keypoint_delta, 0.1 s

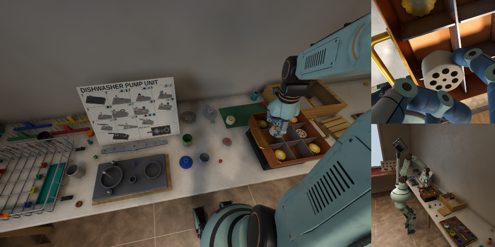R 361 481 317, 17 98 -12, 81 -21 -56, 47, tips 0 29 103, 29 15 151, -29 16 151. Base. Head -10 55. Camera 674, 0 82 57, 100 0 0

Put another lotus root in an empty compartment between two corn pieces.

R499507500512497492488503508t500499500i496499500m503499500 E501500
